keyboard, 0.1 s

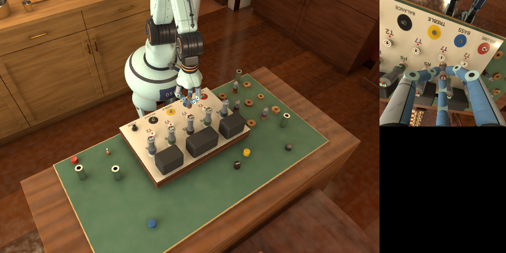R 18 821 828, 1 100 1, 93 -1 36, 12, tips 0 -13 145, 13 8 146, -13 7 145. Base. Camera 999, 2 77 64, 100 -3 0

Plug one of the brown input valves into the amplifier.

> a20 f2 s14 e2 z16
